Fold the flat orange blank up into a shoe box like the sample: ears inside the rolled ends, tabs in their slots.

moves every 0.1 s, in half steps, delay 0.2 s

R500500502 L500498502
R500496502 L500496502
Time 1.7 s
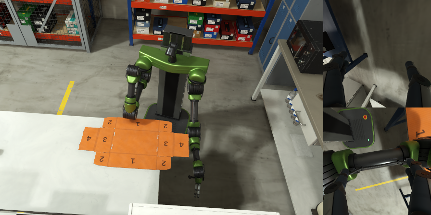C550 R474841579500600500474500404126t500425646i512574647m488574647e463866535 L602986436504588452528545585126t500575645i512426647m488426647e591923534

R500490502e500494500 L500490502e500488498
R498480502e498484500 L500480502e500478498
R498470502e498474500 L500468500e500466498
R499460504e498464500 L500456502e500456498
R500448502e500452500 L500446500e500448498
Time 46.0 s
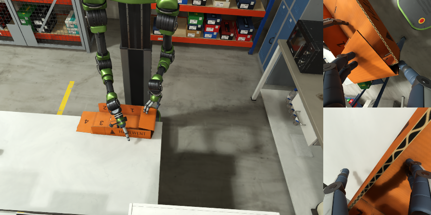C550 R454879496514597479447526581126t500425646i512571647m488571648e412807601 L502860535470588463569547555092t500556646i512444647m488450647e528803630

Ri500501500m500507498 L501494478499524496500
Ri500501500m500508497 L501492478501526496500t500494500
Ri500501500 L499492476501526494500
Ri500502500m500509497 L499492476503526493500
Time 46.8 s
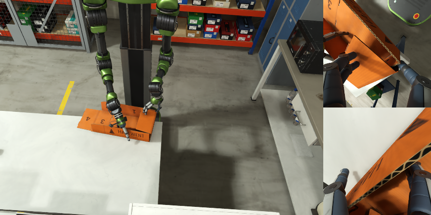C550 R454879496515596478447526581126t500425645i512574647m488573647e412807601 L501858530465590475583543537089t500556645i512446647m488452647e526805622

Rt500501500m500499500 L498490470498548488500
Rm500495502 L495488468498554488500t500490501i500504500m500503500
Rt500503501m500494502 L496490470496554488500t500488501i500505500
Ri500498501 L496490474497548490500t500486501i500505500m500504500
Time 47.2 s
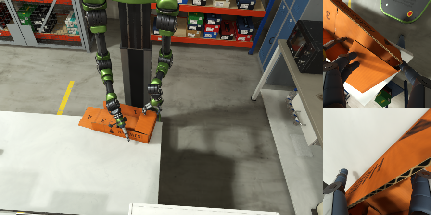C550 R453879495516596479449527582126t500423644i512576646m488578645e412807601 L501858528465592484591538518092t500559645i512447647m488452647e525806617

Rt500503502 L495490481495534493500t500484501i500505500m500503500
Ri500496502 Lt500482501i500505500m500503500
Rt500504502i500495502 Lt500480501i500505500m500503500
Ri500494503 Lt500479502i500505501m500503500
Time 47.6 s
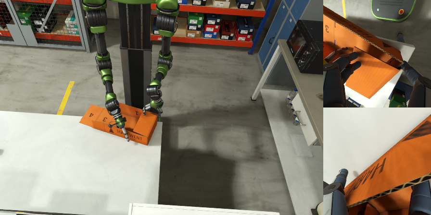C550 R453879495518596479450527582126t500423645i512578645m488574646e412807601 L501858526466594491594534501091t500562644i512450647m488456647e524807614

Rt500505502i500493503 Lt500478502i500506501m500503500
Ri500492503 Lt500477501m500503500
Rt500504502i500491503 L495492482496510499500t500476501i500507500m500503500
L498492470494518499500t500475501i500507500m500503500
Ri500490504 L498494448493532497500t500475501i500507500m500503500
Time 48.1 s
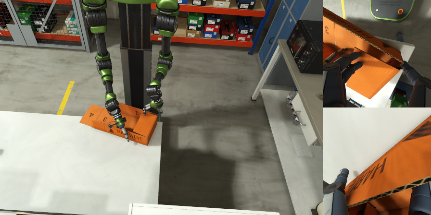C550 R453879495518596479450527582126t500425645i512578645m488574646e412807601 L501858526466594491594534500088t500561644i512452647m488460647e524807614

Ri500489504 L499496421493546495500t500474501i500507500
L497508408492552489500t500472501i500507500m500503500
Ri500489504 L493524408493550479500t500470501i500507500
Ri500490504 L487548425489542469500t500468501m500503499
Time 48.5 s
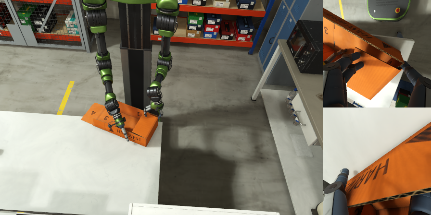C550 R452879495519596479450528582126t500425646i512576646m488574646e412807601 L503858520467594496594532488087t500563643i512456647m488463647e522807607

Rt500502501i500490504 L478572449488528461500t500467501i500506500
Ri500490504 L475592467489518463500t500465501m500504500
Rt500501500 L482602490493510467500t500468500i500505500
Rt500501500i500489504 L490604501496504472500t500464497i500512499m500514500
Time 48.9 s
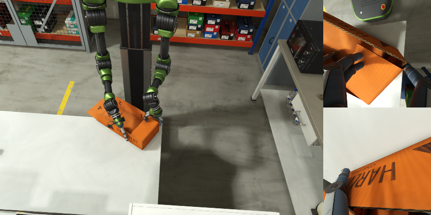C550 R452879496521596480451528583126t500427646i512575646m488574646e412807602 L503864509484599497595514471079t500558644i512461647m488463645e520807598

R502502498500500500500t500501500 L504502497502500502500t500463497
Ri500489504 Lt500463497i500514500m500515501
R503500495498500500500t500500501 Lt500462497i500515499m500516500
Rt500499500
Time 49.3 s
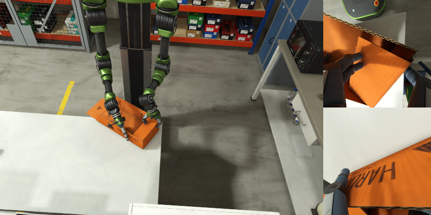C550 R452879496521596481452527583126t500426646i512573647m488574646e412807601 L502865509486599495594512468078t500555644i512459646m488460645e520807598

L496504503499500494500t500466495i500517498m500521498
Ri500495502
Ri500497501 Lt500466494i500519498m500522497
Ri500499500
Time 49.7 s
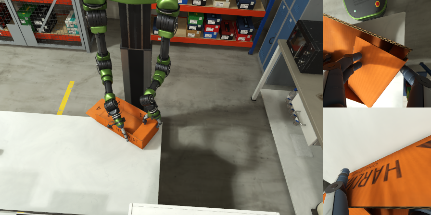C550 R452878495520596481452527583126t500425646i512568649m488574646e412807601 L502865508486599496594513469073t500549645i512458646m488458646e520807598

Ri500501499 Lt500465494i500520498m500524497
Ri500502499
Ri500503499 L498506502499498494500
R503504504498496502500t500499500i500503499 L499506506499494494500
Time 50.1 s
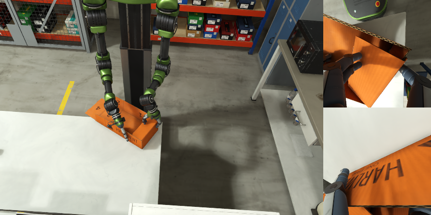C550 R452878495521596480452527583126t500425646i512568649m488574646e412807601 L502865508485599496594513468072t500548645i512458646m488458646e520807598

R502504502498494502500i500504498 L498506512499490492500
R504506497498492502500i500504498 L497506521499486492500
R505506495498490502500t500501500i500504499 L496506527499482492500
R507506493498486502500 L497506533499476492500
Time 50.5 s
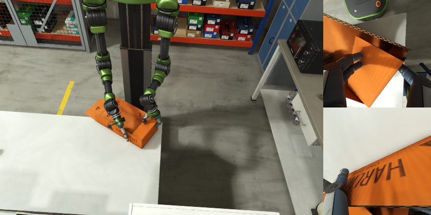C550 R452878494521596480451528583126t500424646i512572647m488574646e412807601 L502865509485599496595513471071t500546645i512459646m488458646e520807599

R509504493498482502500 L497506537499472492500
R509504493498478500500 L496506539501470492500t500475495i500516498m500520498
R511502494498474500500i500495502 L494508543501470492500t500481497i500512499m500516499
R511502494498472498500i500494502 L492508544501468492500t500487498i500508499m500512499
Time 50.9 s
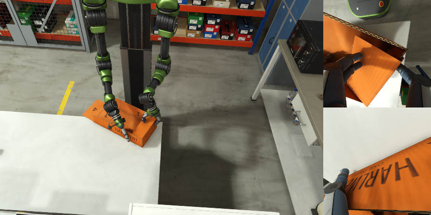C550 R454879493521596482444527579126t500425646i512579645m488574646e412807598 L501864514485599493597513481066t500542645i512459646m488458646e521807602

R514502496498472498500i500492503 L492508544501468492500t500492499i500504500m500509500
R514502496498472498500i500491503 L490508544503468492500t500497500i500500501m500505501
R514500498498472498500i500490504 L490508542503470493500t500499500i500498501m500503501
R514500498498474498500i500489504 L490508540503472493500t500499500
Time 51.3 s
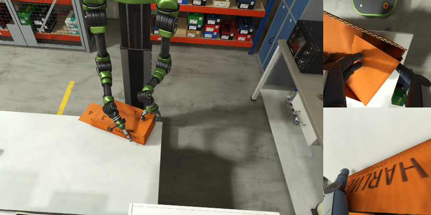C550 R455879492523596485434527570126t500425646i512580644m488574646e413807594 L499864520487599490599513496066t500542645i512459646m488458646e523807605

R512502498498476498500i500489504 L491510536503474495500
R512504498498480498500i500489504 L492510531503478495500t500496500m500504500
R510508499497484496500i500488505 L494510527503482495500t500491499i500505499m500509500
R506510499
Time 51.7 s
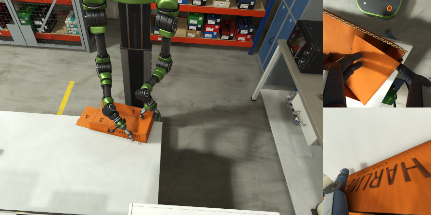C550 R457879492524596488425526560126t500425646i512577645m488574646e414806590 L497864525489599488599512510069t500544645i512457647m488457646e524807607

R504512499497494494500i500487505 Lt500490499i500507499m500511500
Ri500486505 Lt500489499i500507500
hold
Ri500484506 Lt500487499i500508500m500513500
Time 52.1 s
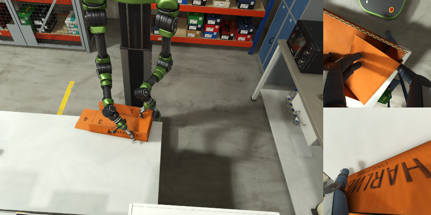C550 R458879492524596489422526557126t500425646i512578645m488574646e414806589 L496864527490599487598512516069t500543645i512458646m488457646e524807607

R500512500
Ri500483506 Lt500485499i500510500m500514500
Ri500482506 Lt500484498m500515499
R502512502497494492500i500481506 L501506508504504499500t500487499i500509500m500513500
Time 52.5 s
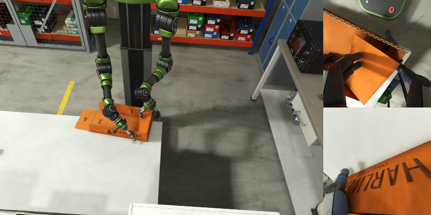C550 R458879492524596489422526557126t500425646i512578645m488574646e414806589 L496864527490599487598512516068t500543645i512458646m488457646e524807607

R503512506497488492500 L501500508503510504500t500494500i500504500m500507500
R505512505497486492500i500480507 L501496508501518508500t500501500i500499500m500501500
Ri500479507 L501490506499522510500t500503500i500497500m500498500
L500488500500526514500i500496500m500496500
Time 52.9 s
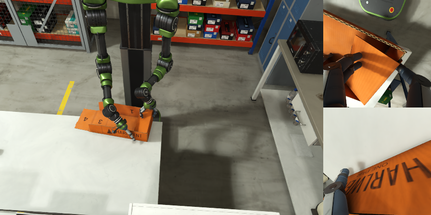C550 R458879492524597490421525556126t500425646i512577645m488574646e414806588 L496864528488599488598513512067t500543645i512459647m488459646e525807609

Ri500478507 L501486494500528514500
Ri500477507 L502486484500528514500m500499500
L500488476500528514500t500499501i500499500
Ri500476507 L499490468502526512500
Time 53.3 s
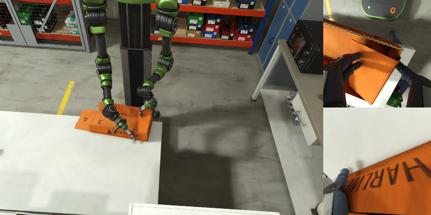C550 R459879492524597491420525554126t500425646i512577645m488574646e414806588 L496862528479597490598521498073t500546645i512455647m488456646e526807612

Ri500475507 L497492466503524510500
L498494472503516506500i500501500m500502500
Ri500474507 L497496482501510504500t500493499i500505500m500506500
Ri500474507 Lt500487499i500510500m500510500
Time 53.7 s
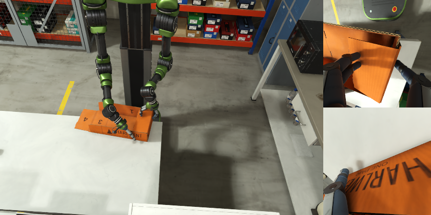C550 R458879492524597491420525554126t500425645i512577645m488574646e414806588 L495861523471596495595527484074t500547646i512455647m488456646e524807609

Ri500473507 Lt500484498i500512499m500511499
Ri500473507 Lt500491499i500506500m500504500
Ri500473507 L498500498t500491499i500505500m500503500
Lt500495500i500501500m500499501
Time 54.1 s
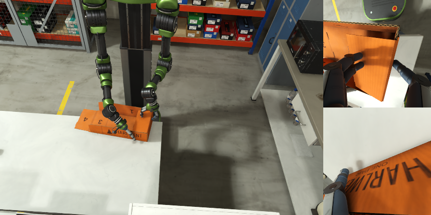C550 R458879492523597491419525554126t500425645i512576646m488574646e414806588 L496860522470595496594529482060t500541645i512463646m488466646e523807609

R503512504497498490500i500472507 L498500498t500492500i500503500m500501500
R500512500497502490500 L505500495500500502500t500482497i500510498m500509498
R500512498497506490500i500472507 L513502494t500471493i500519496m500518496
L511502494501500504500t500469491i500520496m500518496
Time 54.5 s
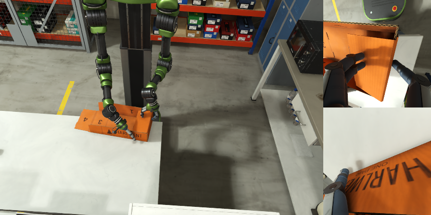C550 R458879492524597491420525554126t500425645i512576646m488574646e414806588 L496860522470595496594529482059t500541645i512464646m488466646e523807609

Ri500471507 Lt500472492i500518496m500514497
Lt500482496i500510499m500507499
Lt500489498i500503500m500501501
Lt500493500i500499501m500497502
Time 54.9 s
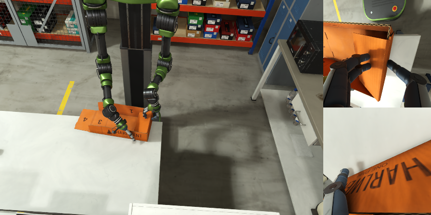C550 R458879491523597490421524557126t500425645i512575646m488574646e414806588 L498861521468595496594531482032t500528643i512477644m488481643e523807609

Ri500470507 Lt500496500i500496501m500494502
Lt500497500i500495502m500494502
hold
Ri500470507 Lt500497500i500497501m500497501
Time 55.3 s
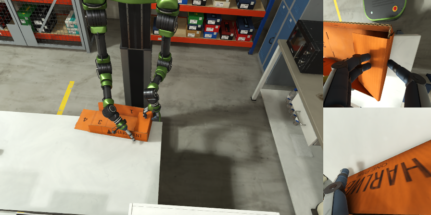C550 R458879491523597490421525557126t500425645i512575646m488574646e414806588 L498861521468595496593531482037t500531645i512476645m488478645e523807609

hold
Lt500497499m500498500
Li500499500m500498500
Ri500471507 Lt500497500
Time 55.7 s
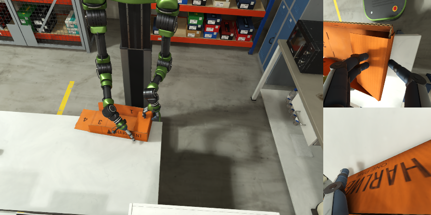C550 R458879491523597490421525557126t500425645i512574646m488574646e414806588 L498861521468595496594530482042t500533646i512472646m488475646e523807609

Lt500498500
L498498498t500499500
L498498498501500504500t500500499
L498496498t500502500i500498500m500499500
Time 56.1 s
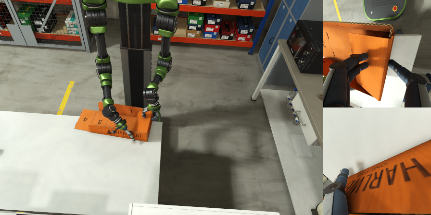C550 R458879491523597490421524557126t500425645i512574647m488574646e414806588 L497861521468595496594530482044t500534646i512471646m488473646e523807609

L500496498t500503500i500497500m500497500
L500498500t500503500i500495500m500495500
L500502500500500498500t500503500
R505512503495498491500 L498508500499498494500i500496500
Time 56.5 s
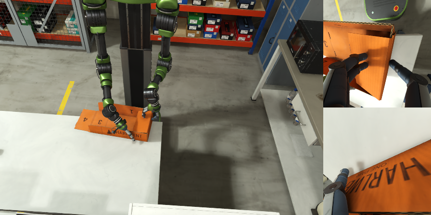C550 R458879491523597490422524557126t500425645i512574647m488574646e414806588 L497860521467594496593532482049t500537646i512469646m488471646e523807609

L496512501499498490500
Ri500471507 L496514501498498488500
L498514500498500488500
Ri500471507 L498516498498500488500
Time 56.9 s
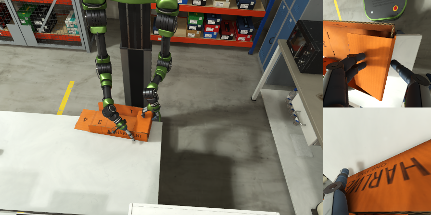C550 R458879491523597490422524557126t500425645i512574647m488574646e414806588 L497861521470595496594529483055t500539646i512465646m488468646e523807608

L498516498498500488500
Ri500472507 L496518499498498488500t500499500i500501500
R506512501 L496518499500498488500t500497500
L498518500500498488500m500501500
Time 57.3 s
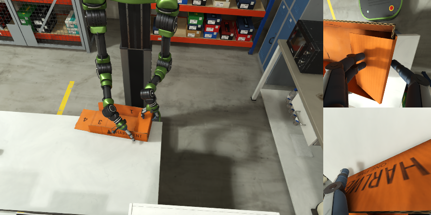C550 R458879491522597490422524557126t500425645i512573647m488574646e414806588 L497863521476597495596523482056t500539646i512465646m488468646e523807608

L498518500501500490500
L500520500499500490500t500498500i500502501
L498522500501500490500t500498500
L500522500501498490500
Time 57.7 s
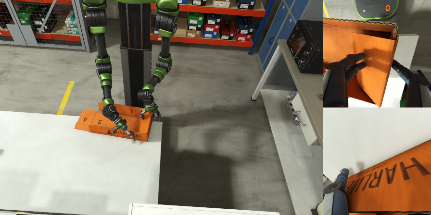C550 R458879491523597490422524557126t500425645i512574647m488574646e414806588 L496865521482598494597517483054t500538646i512465646m488467646e523807606

L500524500501498490500i500503500
R500502498500500500500 L502500498500500500500t500497499
Li500504500m500503500
R502502498i500475505 Lt500497500m500504501
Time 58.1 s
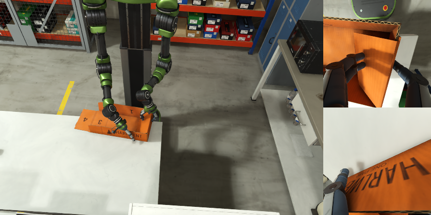C550 R458879491523597489422524557126t500425645i512573647m488574646e414806588 L496867521486599494598513484055t500538646i512464646m488466646e523807605

Ri500487502 Li500505500
Ri500495501 Lt500496500i500505500m500504500
Ri500501500 Li500505500
R503500506i500505499 L498500502
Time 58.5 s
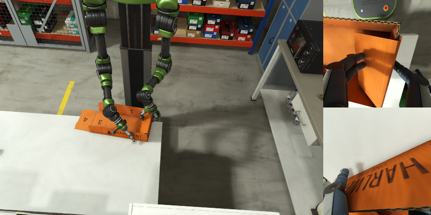C550 R457879491521597490422523558122t500425645i512554652m488574646e414806588 L496866520484599494597515483055t500538646i512465647m488467647e523807606

R503488504500500500500i500509498 L498500502500500500500t500495499
R503468504501500504500i500512497 Li500505499m500504499
R502442502501500510500i500513496 L500500502t500494499
R502422500502498514500i500507496m500496500 L500500502
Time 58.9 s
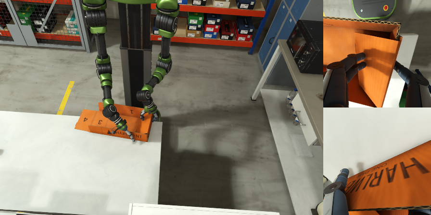C550 R458878491521597490422523558125t500425645i512560651m488574646e414806588 L496866520484599494597515483055t500538646i512466647m488468647e523807606

R506410497505492518500i500496497m500488500
R510408497505484519500i500493498m500488500 Lt500493499
R518412495507466521500i500491499m500489500
R526422496509450523500i500490500m500489500 Lt500492499
